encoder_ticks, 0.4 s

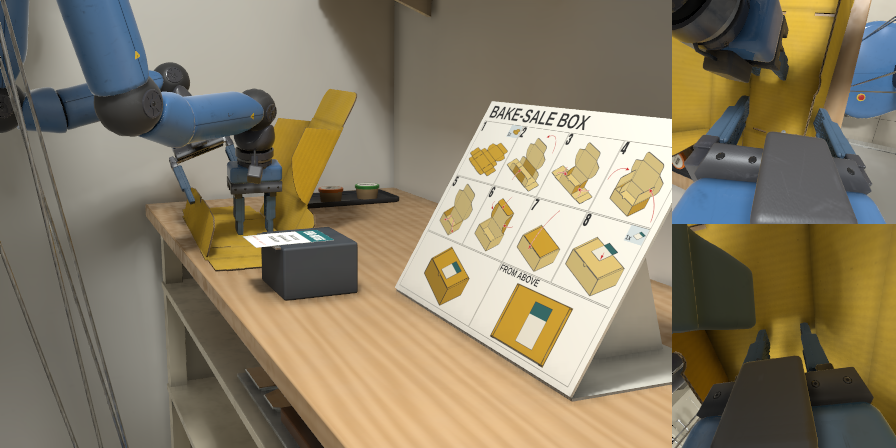R joints -35 14 78 8 -84 -46, 442 78 877, 3 18 -98, 99 -15 0, 45. L joints 5 -15 117 24 -88 -105, 392 150 945, 26 -39 -88, -93 14 -33, 94. Torso joints 806. Base. Camera -78 -1403 1196, 41 89 -20, 91 -42 -1
1645,2203,2930,2134,1096,1524,45,2104,1875,3383,2323,1043,857,94,806,0,0,2048

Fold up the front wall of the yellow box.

1645,2208,2888,2141,1130,1517,46,2092,1943,3252,2323,1110,841,94,804,0,0,2048
